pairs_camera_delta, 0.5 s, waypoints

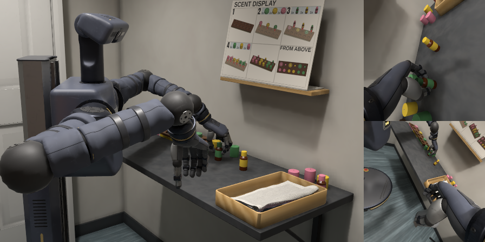R 4 138 991, -2 97 24, 32 -22 92, 62, tips 15 9 125, 21 85 125, 4 85 126, -13 86 122, -27 88 109. L 147 118 1626, 4 89 46, -97 -7 22, 23, tips 15 -29 124, 24 -67 125, 6 -68 124, -9 -41 57, -22 -41 51. Base. Camera 1342, 1 -97 -24

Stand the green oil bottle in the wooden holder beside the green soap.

R: rotation rx=+0.1 ry=-0.1 rz=+0.0 grip=+1 thumb thumb_x=+0 thumb_y=+0 thumb_z=+0 index index_x=+0 index_y=+0 index_z=+0 middle middle_x=+0 middle_y=+0 middle_z=+0 ring ring_x=+0 ring_y=+0 ring_z=+0 little little_x=+0 little_y=+0 little_z=+0 | L: position x=-1 y=-13 z=-4 grip=-15 thumb thumb_x=+1 thumb_y=-12 thumb_z=-3 index index_x=-1 index_y=+7 index_z=-1 middle middle_x=+0 middle_y=+6 middle_z=-1 ring ring_x=-1 ring_y=-2 ring_z=-1 little little_x=+0 little_y=+0 little_z=+0 | base forward=+0 left=+0 turn_left=+0.0
